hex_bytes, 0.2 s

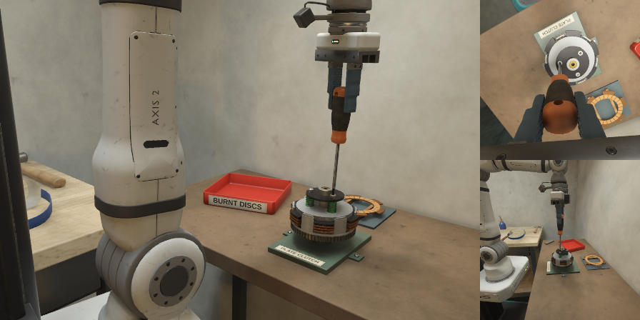R 183 93 728, 1 100 2, -46 -1 89, 31. Camera 384, 0 26 96, 100 -2 0

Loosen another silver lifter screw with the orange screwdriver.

8027FF7A580980F862FF7
